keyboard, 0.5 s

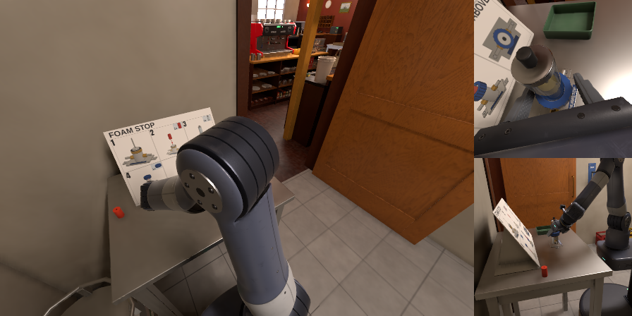R -128 512 435, 39 66 64, 85 0 -53, 70. Camera 580, 0 63 78, 100 0 0

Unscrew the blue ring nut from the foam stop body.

> s2 e43
